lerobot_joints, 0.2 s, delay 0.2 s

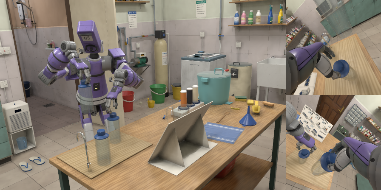R joints 108 39 -44 86 68 -97 16, 585 -204 420, 0 0 -100, 94 34 0, 37, tips 15 21 124, 24 72 125, 6 73 125, -10 42 56. L joints 89 8 -48 73 56 -78 -4, 603 -56 226, 0 0 -100, -62 78 0, 60, tips 15 -9 125, 24 -84 126, 6 -84 126, -10 -40 66. Torso joints 458. Base. Camera 2045 -509 742, -87 40 -28, 43 90 -5
{"right_j1.pos": 108.3, "right_j2.pos": 39.4, "right_j3.pos": -44.1, "right_j4.pos": 85.9, "right_j5.pos": 68.2, "right_j6.pos": -97.2, "right_j7.pos": 15.7, "right_grip.pos": 38, "right_thumb_x.pos": 15.3, "right_thumb_y.pos": 20.7, "right_thumb_z.pos": 124.3, "right_index_x.pos": 23.7, "right_index_y.pos": 72.0, "right_index_z.pos": 125.3, "right_middle_x.pos": 6.4, "right_middle_y.pos": 72.7, "right_middle_z.pos": 124.9, "right_ring_x.pos": -10.0, "right_ring_y.pos": 42.1, "right_ring_z.pos": 56.2, "left_j1.pos": 89.1, "left_j2.pos": 8.3, "left_j3.pos": -48.5, "left_j4.pos": 73.0, "left_j5.pos": 55.6, "left_j6.pos": -77.9, "left_j7.pos": -4.1, "left_grip.pos": 62, "left_thumb_x.pos": 15.2, "left_thumb_y.pos": -9.4, "left_thumb_z.pos": 124.7, "left_index_x.pos": 23.8, "left_index_y.pos": -84.3, "left_index_z.pos": 125.7, "left_middle_x.pos": 6.0, "left_middle_y.pos": -84.2, "left_middle_z.pos": 125.6, "left_ring_x.pos": -9.9, "left_ring_y.pos": -40.2, "left_ring_z.pos": 66.0, "t1.pos": 457.7, "forward.pos": 0.0, "left.pos": 0.0, "turn_left.pos": 0.0}

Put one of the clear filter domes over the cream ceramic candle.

{"right_j1.pos": 108.3, "right_j2.pos": 39.4, "right_j3.pos": -44.1, "right_j4.pos": 85.8, "right_j5.pos": 68.2, "right_j6.pos": -97.3, "right_j7.pos": 15.7, "right_grip.pos": 23, "right_thumb_x.pos": 16.3, "right_thumb_y.pos": 38.0, "right_thumb_z.pos": 120.6, "right_index_x.pos": 22.5, "right_index_y.pos": 62.7, "right_index_z.pos": 123.4, "right_middle_x.pos": 6.3, "right_middle_y.pos": 63.4, "right_middle_z.pos": 122.2, "right_ring_x.pos": -10.0, "right_ring_y.pos": 41.3, "right_ring_z.pos": 56.7, "left_j1.pos": 85.9, "left_j2.pos": 8.6, "left_j3.pos": -49.3, "left_j4.pos": 72.7, "left_j5.pos": 54.2, "left_j6.pos": -74.9, "left_j7.pos": -5.1, "left_grip.pos": 57, "left_thumb_x.pos": 15.1, "left_thumb_y.pos": -12.9, "left_thumb_z.pos": 124.7, "left_index_x.pos": 23.9, "left_index_y.pos": -81.9, "left_index_z.pos": 125.7, "left_middle_x.pos": 6.0, "left_middle_y.pos": -81.6, "left_middle_z.pos": 125.1, "left_ring_x.pos": -10.1, "left_ring_y.pos": -40.2, "left_ring_z.pos": 66.0, "t1.pos": 457.7, "forward.pos": -0.1, "left.pos": 0.2, "turn_left.pos": 0.0}
